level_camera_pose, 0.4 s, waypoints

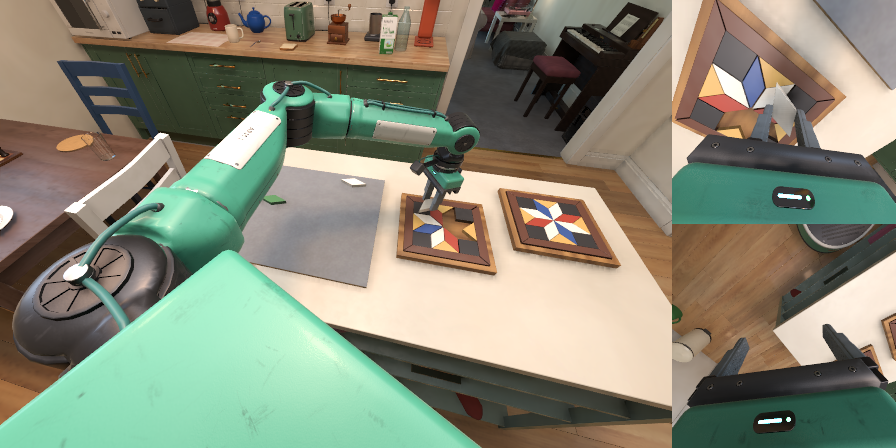R 609 270 -38, 0 100 0, -79 0 61, 110. L 269 501 513, -1 100 0, -24 0 97, 33. Base. Head 38 49. Camera 579, 0 76 65, 100 0 0
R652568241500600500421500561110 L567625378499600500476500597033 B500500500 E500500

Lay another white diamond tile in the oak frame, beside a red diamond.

R652567241500600500421500561110 L583630376500600500451500587001 B500499500 E496500
